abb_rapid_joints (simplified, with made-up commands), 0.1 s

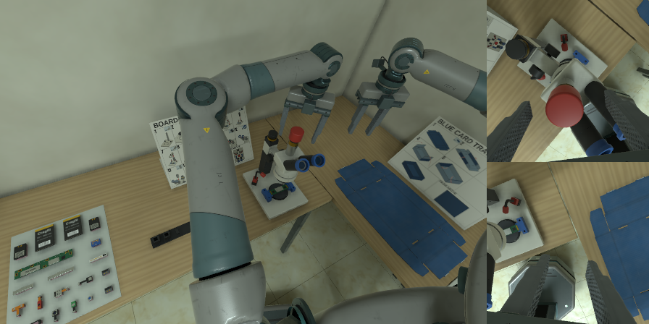R joints 110 36 -94 90 -74 98 -117, 637 -210 386, 0 0 -100, -14 -99 0, 50. L joints 108 13 -93 81 106 -94 47, 637 4 366, 1 0 -100, -36 -93 0, 100. Torso joints 754. Base. Camera 80 277 909, 63 -11 -77, -9 -99 8
T_ROB_R: MoveAbsJ [110.0,35.8,-93.7,90.3,-73.8,97.8,-116.9], v10, fine, tool0;
T_ROB_R: g_MoveTo 50.5;
T_ROB_L: MoveAbsJ [107.6,13.1,-92.8,81.3,106.1,-93.6,47.4], v10, fine, tool0;
T_ROB_L: g_MoveTo 99.7;
Set_torso [754.2];
Set_base [0.0,0.0,0.0];

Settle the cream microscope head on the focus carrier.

T_ROB_L: MoveAbsJ [108.5,13.1,-94.0,81.9,107.1,-92.8,65.2], v50, fine, tool0;
T_ROB_L: g_MoveTo 119.7;
